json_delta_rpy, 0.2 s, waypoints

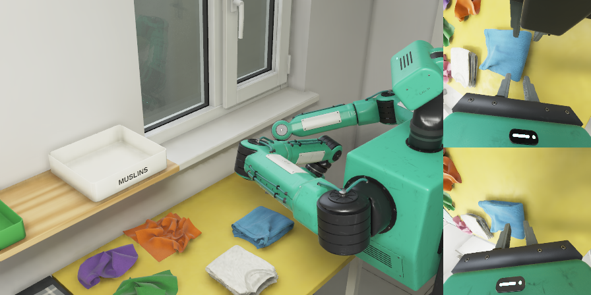R 602 -108 862, -26 46 -85, 9 -86 -50, 28. L 507 -116 862, 17 51 -84, 9 -86 -50, 28. Base. Camera -443 1051 1907, 65 -58 -49, -67 -75 0

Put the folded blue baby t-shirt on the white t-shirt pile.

{"right": {"position": {"x": -0.2, "y": 2.8, "z": -4.0}, "grip": 0.42}, "left": {"position": {"x": -3.0, "y": 2.7, "z": -4.0}, "rotation": {"roll": -0.6, "pitch": 0.0, "yaw": -0.1}, "grip": 0.42}, "base": {"forward": 0.1, "left": 0.3, "turn_left": 0.0}}
